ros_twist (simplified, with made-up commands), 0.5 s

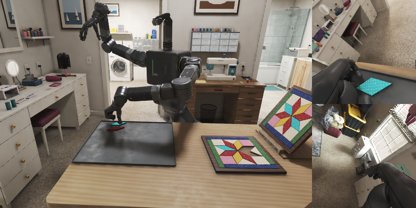R 344 -395 474, 0 0 -100, 100 0 0, 96, tips 15 -12 123, 21 106 124, 4 106 125, -13 107 122, -28 104 102. L 471 3 23, 0 1 -100, 8 100 1, 26, tips 16 -18 107, 16 -76 108, 6 -44 74, -10 -40 66, -22 -39 59. Base. Camera 1059 851 514, -69 -63 -35, -67 74 1

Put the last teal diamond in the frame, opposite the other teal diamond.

right_twist: {linear: {x: 0.000, y: 0.001, z: 0.000}, angular: {x: 0.00, y: 0.00, z: 0.00}}
right_gripper: {position: 0.096}
right_thumb: {thumb_x: 0.000, thumb_y: 0.000, thumb_z: 0.000}
right_index: {index_x: 0.000, index_y: 0.000, index_z: 0.000}
right_middle: {middle_x: 0.000, middle_y: 0.000, middle_z: 0.000}
right_ring: {ring_x: 0.000, ring_y: 0.000, ring_z: 0.000}
right_little: {little_x: 0.000, little_y: 0.000, little_z: 0.000}
left_twist: {linear: {x: -0.018, y: 0.003, z: -0.033}, angular: {x: -0.01, y: 0.01, z: -0.02}}
left_gripper: {position: 0.027}
left_thumb: {thumb_x: 0.000, thumb_y: 0.000, thumb_z: 0.000}
left_index: {index_x: 0.000, index_y: 0.000, index_z: 0.000}
left_middle: {middle_x: 0.000, middle_y: 0.000, middle_z: 0.000}
left_ring: {ring_x: 0.000, ring_y: 0.000, ring_z: 0.000}
left_little: {little_x: 0.000, little_y: 0.000, little_z: 0.000}
cmd_vel: {linear: {x: 0.000, y: 0.000}, angular: {z: 0.000}}
